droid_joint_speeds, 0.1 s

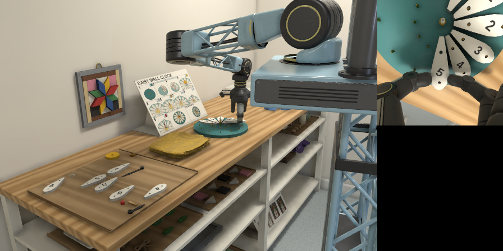R joints 15 99 -74 94 102 73 -38, 404 -603 48, 1 -3 -100, 29 -96 3, 27, tips 0 -27 158, 30 124 158, 0 23 160, -30 126 156. Torso joints 744. Base. Camera 4 1023 583, 37 -87 -32, -93 -38 -3

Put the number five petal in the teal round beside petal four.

[0.02, 0.01, 0.04, -0.02, 0.03, -0.03, -0.02, 0.92, 0.000, 0.000, 0.000, 0.000, 0.000, 0.000, 0.000, 0.000, 0.000, 0.000, 0.000, 0.000, 0.000, 0.000, 0.000, 0.00]
